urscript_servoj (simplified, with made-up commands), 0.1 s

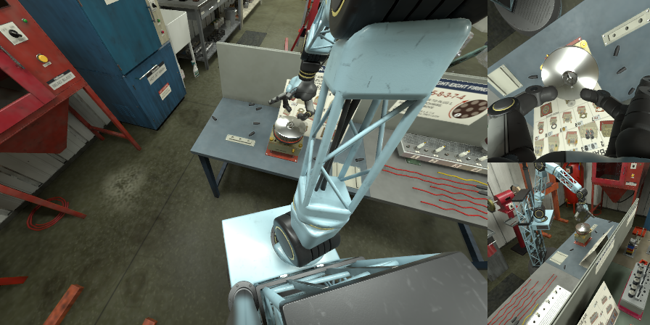R joints -11 11 -34 116 7 56 -55, 555 -175 1099, 0 0 -100, 88 48 0, 38, tips 0 -31 158, 30 124 157, 0 30 160, -30 122 159. Torso joints 476. Base. Camera 10 188 1614, 54 -12 -83, -22 -98 0
servoj([-0.1911, 0.1846, -0.5915, 2.0176, 0.1259, 0.9722, -0.9614])
rq_move(192)
set_thumb([0.000, -0.031, 0.158])
set_index([0.030, 0.124, 0.157])
set_middle([0.000, 0.030, 0.160])
set_ring([-0.030, 0.122, 0.159])
set_torso([0.476])
set_base([0.000, 0.000, 0.0000])

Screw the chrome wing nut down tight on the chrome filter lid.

servoj([-0.2247, 0.0952, -0.5896, 2.0291, 0.0630, 1.0370, -0.8932])
rq_move(156)
set_thumb([0.000, -0.044, 0.168])
set_index([0.030, 0.125, 0.157])
set_middle([0.000, 0.042, 0.171])
set_ring([-0.030, 0.126, 0.156])
set_base([0.000, 0.000, 0.0001])
